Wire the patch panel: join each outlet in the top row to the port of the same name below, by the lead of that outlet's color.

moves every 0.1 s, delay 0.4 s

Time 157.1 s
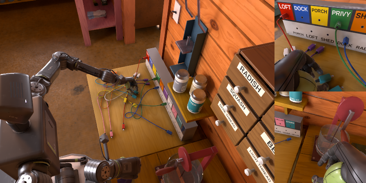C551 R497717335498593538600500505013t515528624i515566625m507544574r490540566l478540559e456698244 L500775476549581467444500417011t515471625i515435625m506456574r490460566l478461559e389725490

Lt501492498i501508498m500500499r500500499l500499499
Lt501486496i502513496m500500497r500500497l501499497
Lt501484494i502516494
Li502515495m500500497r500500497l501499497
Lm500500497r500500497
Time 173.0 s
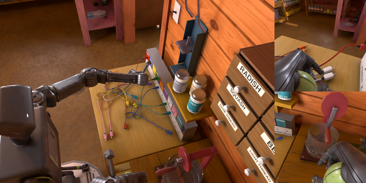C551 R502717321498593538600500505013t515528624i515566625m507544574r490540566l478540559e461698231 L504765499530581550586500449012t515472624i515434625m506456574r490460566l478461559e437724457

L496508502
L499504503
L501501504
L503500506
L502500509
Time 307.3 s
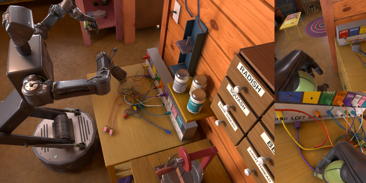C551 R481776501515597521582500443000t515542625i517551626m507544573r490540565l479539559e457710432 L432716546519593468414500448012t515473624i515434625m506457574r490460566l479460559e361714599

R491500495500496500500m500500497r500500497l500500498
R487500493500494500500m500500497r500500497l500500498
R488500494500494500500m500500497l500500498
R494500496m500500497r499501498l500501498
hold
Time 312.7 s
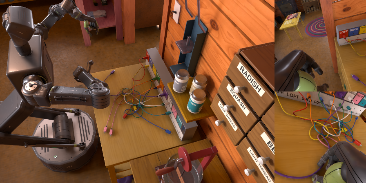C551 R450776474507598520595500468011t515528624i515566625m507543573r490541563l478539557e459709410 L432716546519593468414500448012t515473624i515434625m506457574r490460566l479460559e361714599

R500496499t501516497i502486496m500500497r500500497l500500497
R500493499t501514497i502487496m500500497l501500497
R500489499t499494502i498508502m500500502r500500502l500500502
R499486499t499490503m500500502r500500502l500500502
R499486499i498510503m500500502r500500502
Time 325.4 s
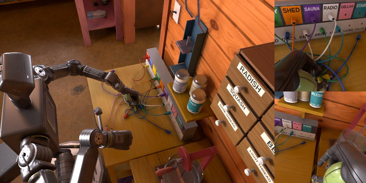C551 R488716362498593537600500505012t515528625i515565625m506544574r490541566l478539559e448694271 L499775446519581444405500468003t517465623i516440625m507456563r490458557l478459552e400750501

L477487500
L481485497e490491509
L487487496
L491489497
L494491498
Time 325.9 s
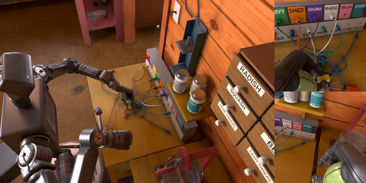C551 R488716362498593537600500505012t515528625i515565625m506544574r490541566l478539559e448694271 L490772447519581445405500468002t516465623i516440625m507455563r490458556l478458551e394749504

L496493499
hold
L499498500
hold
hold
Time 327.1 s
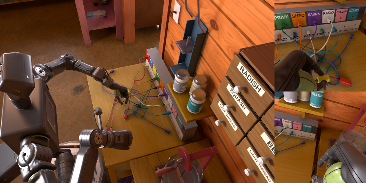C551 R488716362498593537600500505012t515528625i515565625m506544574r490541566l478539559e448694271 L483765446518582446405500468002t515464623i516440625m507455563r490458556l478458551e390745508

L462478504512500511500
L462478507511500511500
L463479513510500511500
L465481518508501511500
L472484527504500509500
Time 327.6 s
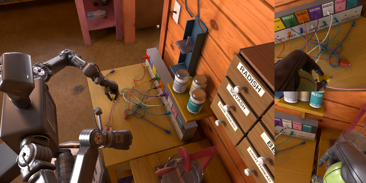C551 R488716362498593537600500505012t515528625i515565625m506544574r490541566l478539559e448694271 L466756446505593462407491465001t515464623i516440625m507455563r490457556l478458551e393738511

L483489534501497508500
L499494534497491506500
L514498530495485505500
L523501526495482504500
L525502522495482502500
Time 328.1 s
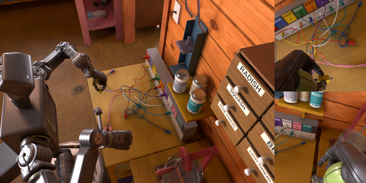C551 R488716362498593537600500505012t515528625i515565625m506544574r490541566l478539559e448694271 L448747457489596475410480462001t514463623i516440625m507455563r490457556l478458551e389727515

L525502519495482501500t506475489r500500499
L525502517495482501500
L526502517496482500500e513502497
L526502516496482500500
L526502515495481500500
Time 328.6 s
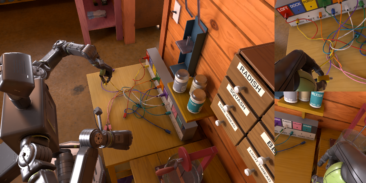C551 R488716362498593537600500505012t515528625i515565625m506544574r490541566l478539559e448694271 L457747472491592463426469441001t514464623i516440625m507455563r490457556l478458551e385725517

L525503514495481499500
L525503514496482499500
L526502513496482499500
L526502513496482498500
L525503513496482498500
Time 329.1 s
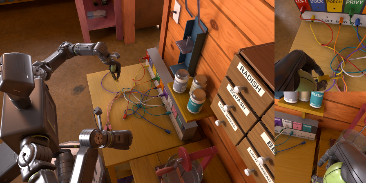C551 R488716362498593537600500505012t515528625i515565625m506544574r490541566l478539559e448694271 L472748480505588453450461422001t516464623i516440625m507455563r490457556l478458551e393727514

L525503512496481497500
L526502512496481497500
L526502512496482497500
L526503511497482497500
L526503510497482497500
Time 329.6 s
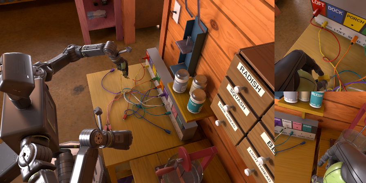C551 R488716362498593537600500505012t515528625i515565625m506544574r490541566l478539559e448694271 L487750487524583450478455414001t516464623i516440625m507455563r490457556l478458551e402729510

L525502510497482497500
L525502511497481496500e517498489
L525503510498482496500e518497488
L522502508498484496500e517498488
L519501507498486497500e514498489
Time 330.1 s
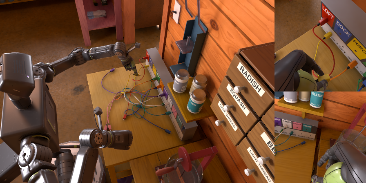C551 R488716362498593537600500505012t515528625i515565625m506544574r490541566l478539559e448694271 L503752494544578456505449414001t516464623i516440625m507455563r490457556l478458551e412731505

L515501506499489497500
L511500504500492498500
L507500503500494499500
L505500502500496499500
L502499502500498499500
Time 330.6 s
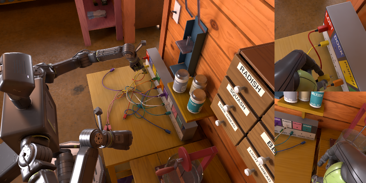C551 R488716362498593537600500505012t515528625i515565625m506544574r490541566l478539559e448694271 L516753499560573469527444422001t517464623i516440625m507455563r490457556l478458551e421730498

Lt502475489
hold
hold
hold
hold
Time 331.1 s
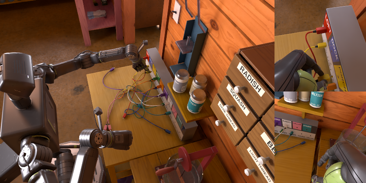C551 R488716362498593537600500505012t515528625i515565625m506544574r490541566l478539559e448694271 L520754501564572474533443424001t517464623i516440625m507455563r490457556l478458551e425729496

hold
hold
L503498500500502497500
L506498500501504494500
L504498500
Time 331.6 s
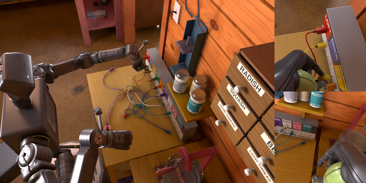C551 R488716362498593537600500505012t515528625i515565625m506544574r490541566l478539559e448694271 L520754501564572474532443424001t516464623i516440625m507455563r490457556l478458551e425729496

L501499500501501498500
L500498500
Lt501475489
hold
hold
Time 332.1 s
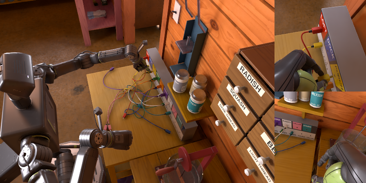C551 R488716362498593537600500505012t515528625i515565625m506544574r490541566l478539559e448694271 L522753501567569472527443423001t516464623i516440625m507455563r490457556l478458551e424730496

hold
hold
hold
hold
hold
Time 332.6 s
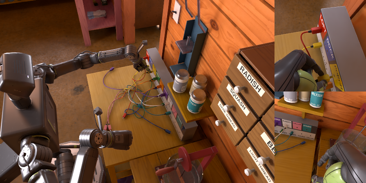C551 R488716362498593537600500505012t515528625i515565625m506544574r490541566l478539559e448694271 L522753500567569472526443422001t516464623i516440625m507455563r490457556l478458551e424730496

hold
L499499501
L500499501
L501499502
L502498501
L503499501
L503499501
L503499501
L503499501
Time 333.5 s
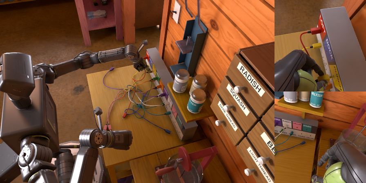C551 R488716362498593537600500505012t515528625i515565625m506544574r490541566l478539559e448694271 L522753501567569472526443422001t516464623i516440625m507455563r490457556l478458551e424730496

hold
hold
hold
hold
hold
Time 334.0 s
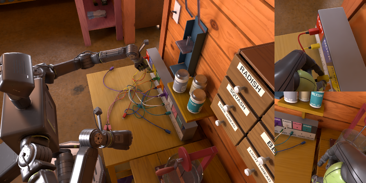C551 R488716362498593537600500505012t515528625i515565625m506544574r490541566l478539559e448694271 L524753502567569472526443422001t514463623i516440625m507455563r490457556l478458551e425729495

hold
hold
hold
hold
hold
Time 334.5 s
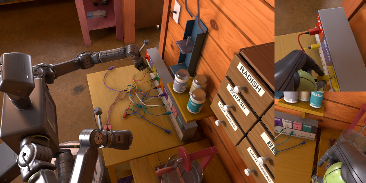C551 R488716362498593537600500505012t515528625i515565625m506544574r490541566l478539559e448694271 L524753502567569472526443422001t514463623i516440625m507455563r490457556l478458551e425729495

hold
hold
Lt505475489
hold
L503499499500499500500t506473487i506529485
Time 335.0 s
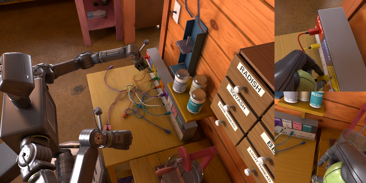C551 R488716362498593537600500505012t515528625i515565625m506544574r490541566l478539559e448694271 L524753502567569472526443422001t514463623i516440625m507455563r490457556l478458551e425729495

L505498498499496502500t506472487i506530485
L507498497499495502500
L508498497499497502500
L508499498
L509499498
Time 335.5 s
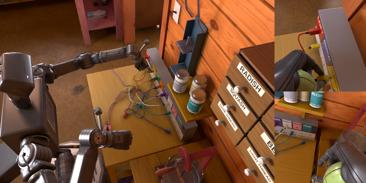C551 R488716362498593537600500505012t515528625i515565625m506544574r490541566l478539559e448694271 L524753502567569473528443423000t514463623i516440625m507455563r490457556l478458551e426729494

L509499497
hold
hold
hold
Lt509473488
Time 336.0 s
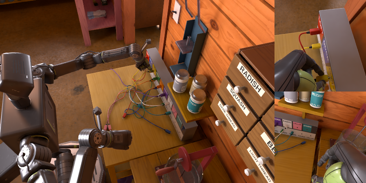C551 R488716362498593537600500505012t515528625i515565625m506544574r490541566l478539559e448694271 L525752502565571475534443425000t512462623i516439625m507455563r490457556l478458551e429726491

hold
hold
hold
hold
hold
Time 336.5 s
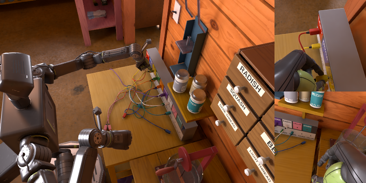C551 R488716362498593537600500505012t515528625i515565625m506544574r490541566l478539559e448694271 L525752502565572475534443425000t512462622i515439625m507455563r490457556l478458551e430726491

hold
L507501497t510474488
L508501497
L509502496t506473487
L510502496500501498500
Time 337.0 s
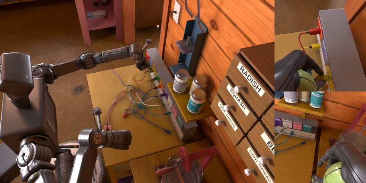C551 R488716362498593537600500505012t515528625i515565625m506544574r490541566l478539559e448694271 L525752502565572475534443425000t512462622i515439625m507455563r490457556l478458551e430726491

L511502497
hold
hold
hold
hold
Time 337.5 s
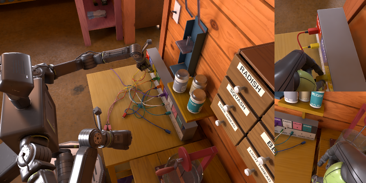C551 R488716362498593537600500505012t515528625i515565625m506544574r490541566l478539559e448694271 L526753502566571476534443425000t511462622i515439625m507455563r490457556l478458551e430726491

L503500498t505482493i504522492
L499499500t501496499i501505499
Lt500501500i500499500
L500499500t499503500i499497500
L499498500t500503500i500497500
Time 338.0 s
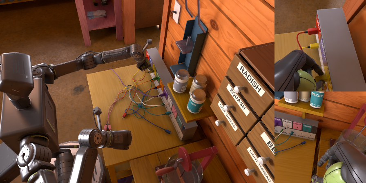C551 R488716362498593537600500505012t515528625i515565625m506544574r490541566l478539559e448694271 L526753502566571475533443425000t511461622i515438625m507455563r490457556l478458551e431726490

L497497500
hold
Lt501502500m500500501r500500501
Lt502505501i500501500m500501505r500501502l500500503
Lt503505502m500502507r500502506l501502505
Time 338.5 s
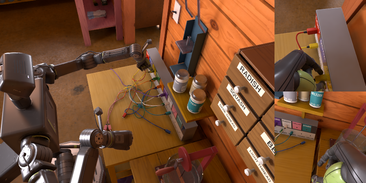C551 R489716362498593537600500505012t515528625i515565625m506544574r490541566l478539559e448694271 L527752502566571475532443425005t511465622i515434626m507455563r490457556l478458551e430726491

L499498501t503504502m500501506r500501504l500501503
L496496501m500499504l500502504
L492492502t501501500m500499504r500502503l500501504
L487488503m500500502r500502504l501501503
L483484504m500500502
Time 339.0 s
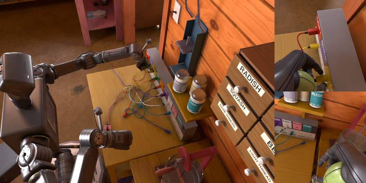C551 R488716362498593537600500505012t515528625i515565625m506544574r490541566l478539559e448694271 L526752502566571475532443425010t513470624i516434626m507457569r490459560l478459555e429727492

L480481502501503500500r500500502l501500501
L479482498502507500500l500500501
L482488491503512500500r500499501e486498513
L487495486504516501500
L490499483504518500500
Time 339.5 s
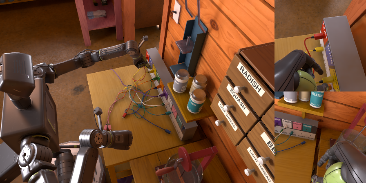C551 R488716362498593537600500505012t515528625i515565625m506544574r490541566l478539559e448694271 L520746503566570475532443424011t515472624i516434626m507457573r490461564l479461559e426726495

L492500482504518499500m499500501
L492499482505518499500
L492499482505518499500
L492499482504518498500
L492499483504518498500
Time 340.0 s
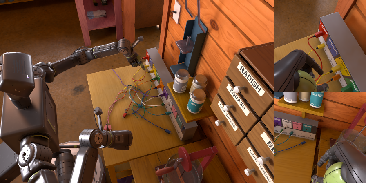C551 R488716362498593537600500505012t515528625i515565625m506544574r490541566l478539559e448694271 L512743496558573463510449415011t515472624i516435626m507456574r490460566l479461560e419727501

L492499482504518498500
L492499482504518497500
L492499482503518497500
L492499483503518497500
L492498483503518496500
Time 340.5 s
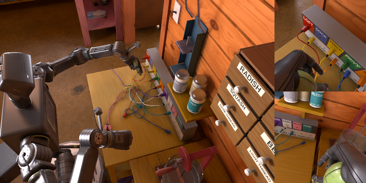C551 R488716362498593537600500505012t515528625i515565625m506544574r490541566l478539559e448694271 L508743486545575452479457412011t515472624i516435626m506457574r490460566l479461560e414729504

L492498482503518496500e492500505
L492500482502518496500
L492500483502517496500
L492501483502517496500
L493502483502518496500
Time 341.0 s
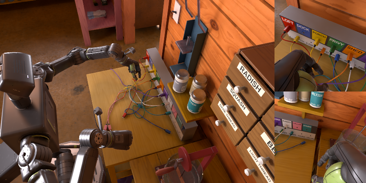C551 R488716362498593537600500505012t515528625i515565625m506544574r490541566l478539559e448694271 L504743476532576444448465422011t515472624i516435626m506457574r490460566l479461560e410731506

L493503484501518495500
L493504485501518495500
L493505486501518495500
L494506486500518495500
L494506486500517495500
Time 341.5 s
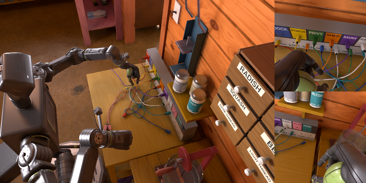C551 R488716362498593537600500505012t515528625i515565625m506544574r490541566l478539559e448694271 L499744466518577439423473443011t515472624i516435626m506457574r490460566l479461560e406732507

L494508486500517495500
L495509487499518495500
L495509487499518495500
L495510487499518495500
L495511488499518495500
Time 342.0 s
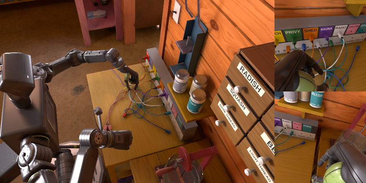C551 R488716362498593537600500505012t515528625i515565625m506544574r490541566l478539559e448694271 L496748458504577436406482472011t515472624i516435626m506457574r490460566l479461560e404736507

L495512489498518496500
L495512489498518496500
L495513489498517495500
L496513489498517496500
L496512490498516497500
